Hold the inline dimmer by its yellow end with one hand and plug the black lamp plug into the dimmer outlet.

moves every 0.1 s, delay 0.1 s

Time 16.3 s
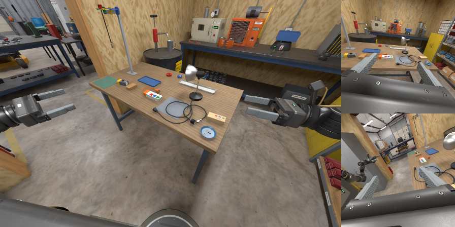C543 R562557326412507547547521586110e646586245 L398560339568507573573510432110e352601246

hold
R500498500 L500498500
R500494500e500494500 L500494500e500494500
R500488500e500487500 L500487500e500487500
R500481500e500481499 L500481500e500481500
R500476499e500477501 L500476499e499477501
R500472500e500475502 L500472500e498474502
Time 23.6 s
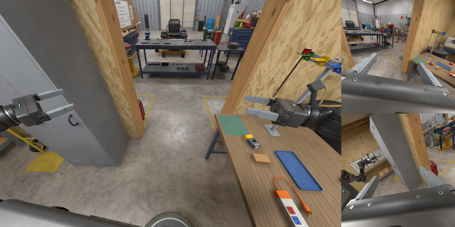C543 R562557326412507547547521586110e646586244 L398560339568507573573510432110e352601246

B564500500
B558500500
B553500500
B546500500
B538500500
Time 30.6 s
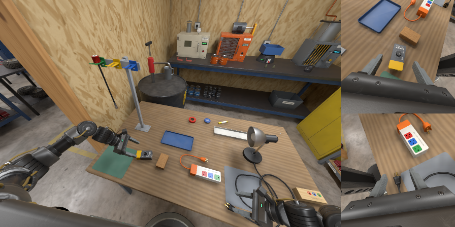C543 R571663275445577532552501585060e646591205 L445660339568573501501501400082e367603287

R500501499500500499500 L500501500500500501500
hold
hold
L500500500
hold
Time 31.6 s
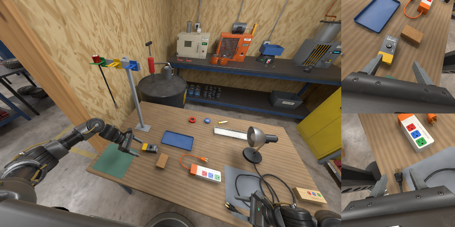C543 R571668273447579532552500585060e644594204 L449662344567574496495500400082e373601295

R500515498 L510519519500506500500e523493526
R500514499 L505526510
R499512500 L502527505
R500511500 L500524502
R500510500 L500520500
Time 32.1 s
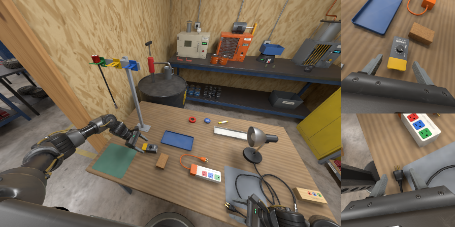C543 R570675272447579532552500585060e641598202 L454671353567574490486500401082e383599307

R500507500 L500514500
hold
hold
R500501500
hold
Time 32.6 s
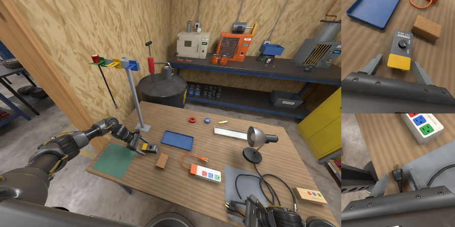C543 R570678272447579532552500585060e640600201 L454677353566574491486500401082e386601307

R500501500500500500460 L500500500500500500460
R500501500500500500460 L500500500500500500460
R500501500500500500460 L500500500500500500460
R499501499499500500460 L500500500500500500460
R499501498499500500460 L500500500500500500460
L499500499500500500490
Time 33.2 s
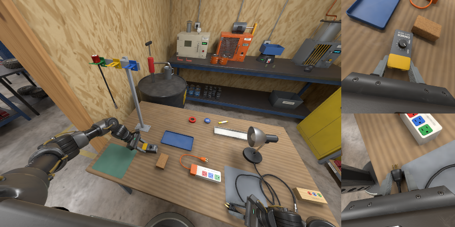C543 R570678272448579532552500585027e640600201 L454677352566574491486500401050e385601307

L500498499500500500490
R499499499 L500488499500500500490
R500497499 L503475499
R500495500 L509463494500501500500
R500494500 L519458486500502500500
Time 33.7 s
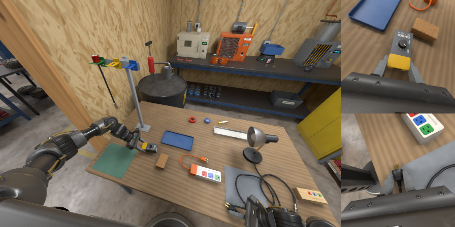C543 R570677271448579532552500585025e640600201 L454673352566574491486500401049e383600306

R500494500 L531463477
R500494500 L540473470500503499500
R501494500 L545485465500504499500
R500493500 L548492464500505499500
R500493500 L548498463499505500500
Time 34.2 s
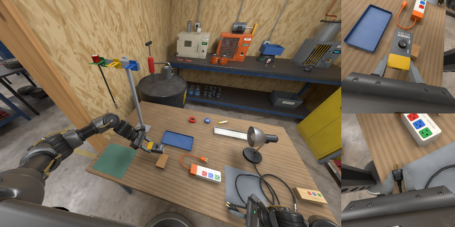C543 R570675272448579532552500585025e641598202 L468659341566575489482500402049e381599306

R499493500 L549501463499505499500
R500493501 L548502463500505499500
R499493501 L548502463500505499500
R499493501 L547501464500505500500e534520502
R499494501500499500500 L548502463500505500500e538520502
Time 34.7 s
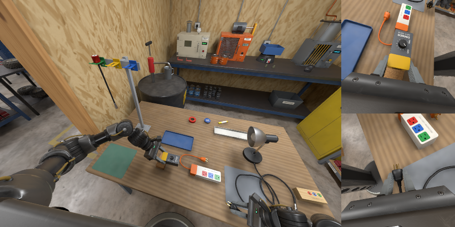C543 R570671272448579532552500585025e642596202 L491659324565574483475500403049e393607307

R499495501500498500500 L548504463500505500500
R498496501500496500500 L548506463500505500500
R497497501500496500500 L547507464500504499500
R497497501500496500500 L546509464500503499500
R497498501500496500500 L543511467500503500500
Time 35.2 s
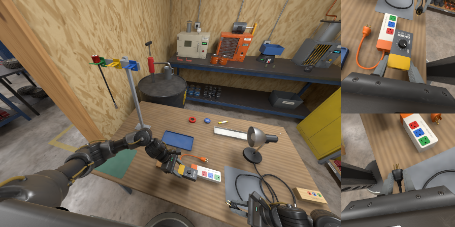C543 R569669272446579530549500587025e643596204 L514661306563574478467500406049e412616308

R497498502500496500500 L540511470500504500500
R497499502500496500500 L536511473
R497499502500496500500 L531510476500503499500
R497499502499496500500 L525508480
R497498502499496500500 L520506484500502500500
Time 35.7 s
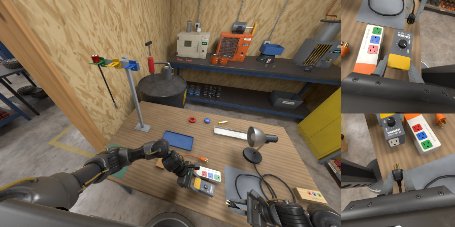C543 R568668273445579526543500590025e643597207 L533667292562574474462500407049e429622304

R498499501 L512503490
hold
hold
hold
hold
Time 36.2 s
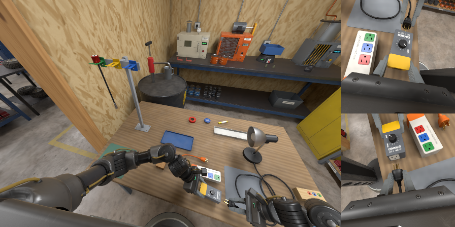C543 R567668274444579524540501592025e642598209 L539669287561575473460500408049e435624303

hold
hold
hold
R496499501501499498500
R493499503501498497500
R491499504
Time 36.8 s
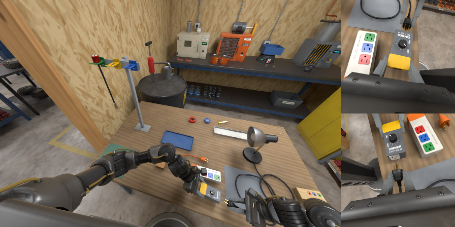C543 R566668274445580524539500592025e642598210 L539669288561575473460500408049e435624303

R492499504
R493500502
R495500502
R496500502
R495499502 L500500499500500499500
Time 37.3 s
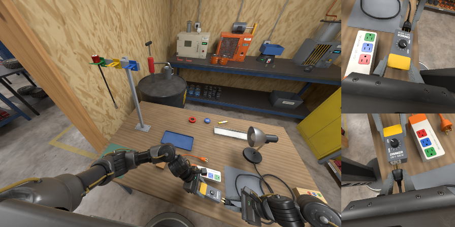C543 R563668275445580523538499592025e640602212 L539669288561575473460500408049e435624303

R494499502
R494499502 L501499499
R496500502501500501500
hold
L502499499
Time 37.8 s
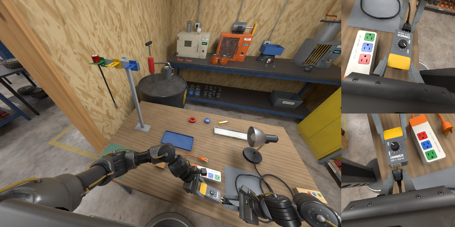C543 R561668276445580524538499592025e640604213 L539669287561575473460500408049e435624303

hold
hold
R496499502 L502499499
R494499503 L503499498499500498500
R492499503500500501500 L505499498
R491499504 L506498497
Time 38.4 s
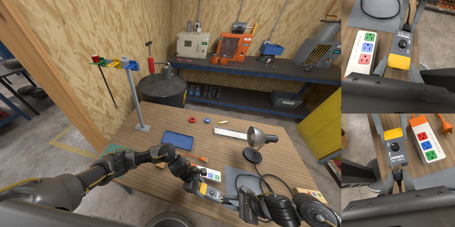C543 R561668276445580524538499592025e639604214 L539669288561574473460500408049e435624303

R490499504501500502500 L507498497
R488499504501500503500 L508498496499500497500
R487499505 L509498495
R486498505
R487498505 L510497494
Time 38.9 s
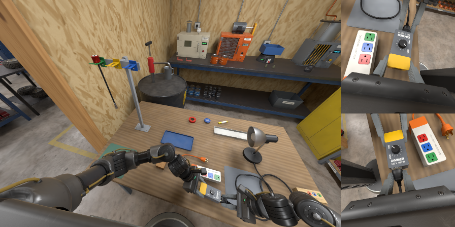C543 R559668277446580524538498592025e638606215 L539669288562574473460499408049e435624303

hold
hold
R493499502 L508498496500500498500
R495499501501500502500 L505498497
R497500500500500501500 L502499498500500499500
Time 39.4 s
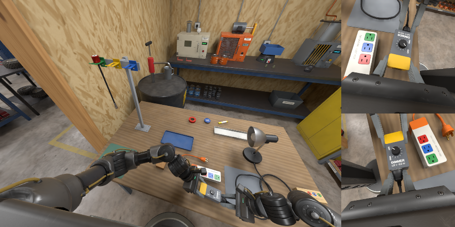C543 R558668278446580524538498592025e638606215 L539669288562574473460499408049e435624303

R499500499 L500499499500500500500
R501501499499499500500 L499499500
R503501499 L498500500501500500500
hold
hold
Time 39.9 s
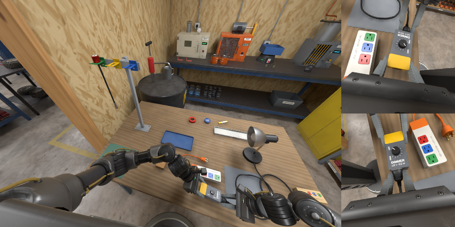C543 R559668277445580524538498592025e638606215 L539669288561574473461499408049e435624303

R502500499 L497499501
hold
hold
R501508499500500500500 L499507501
R500516500500500501500 L499514500500500501500
R500520500 L499518500
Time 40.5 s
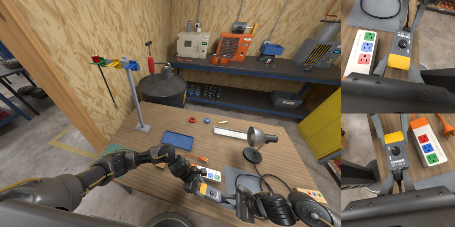C543 R559670277445580524538498593025e638607215 L539670288561575473461500408049e435624302

R500517500500500501500 L499516500e501506491
R499514500 L499513500
R499511499 L499510500501500500500
R499506499500500500500
R500503499 L500502500
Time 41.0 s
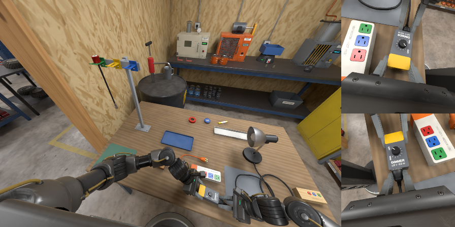C543 R558677278444579524538498593025e635610212 L539677288560575474461499408049e435626299

L500501500
hold
hold
R500502500499500500535 L500501500500500501532
hold
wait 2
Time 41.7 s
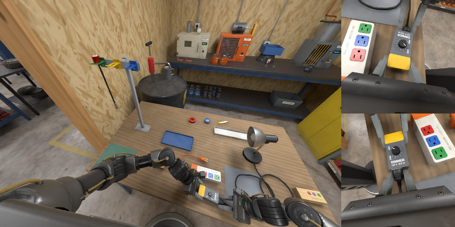C543 R558677277443579524538499593037e635610212 L538678288560575474461499408058e435627299

hold
hold
R501495499 L498495500
R505486498 L495486502
R510475496 L491476504
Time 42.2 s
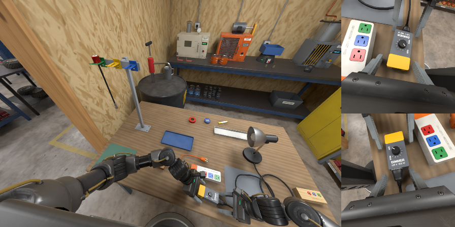C543 R559676277443579524538499593060e635610212 L538677288560576474461499408081e435627299

R513467494 L487467506
R515463493 L484462506
R518461493 L482460508
R518462493 L482463508
R517466493 L483466508e487478522
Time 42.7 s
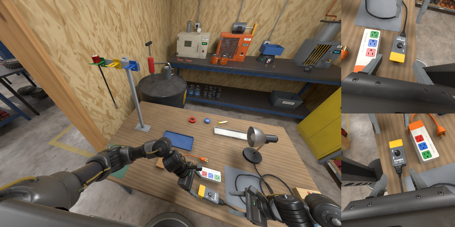C543 R566660274444579524538499593060e644597212 L531660291560576474461500408081e430621306

R515470494 L485470506e488476523
R513474494 L486474505e488475522
R509481496 L490481503e491480516
R505490498 L495490502
hold
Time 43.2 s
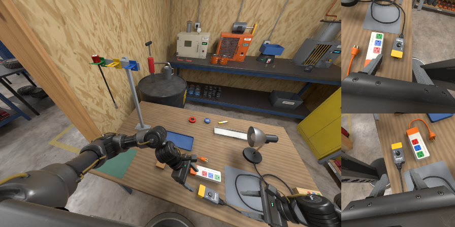C543 R572647272444579524538499593060e651578211 L525648293560576474461500408081e425610316

L500500500
hold
hold
hold
hold
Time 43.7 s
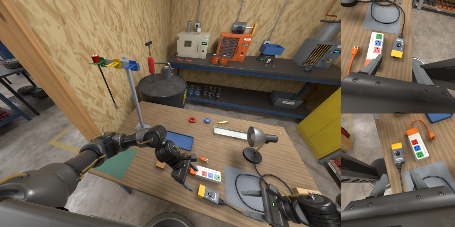C543 R572647272443579524538499593060e652577211 L525648293560576474461499408081e424609316

hold
hold
hold
hold
hold
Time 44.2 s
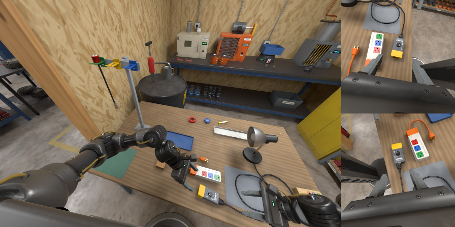C543 R572647272443579524538499593060e652577211 L525648293560576474461499408081e424609316

done
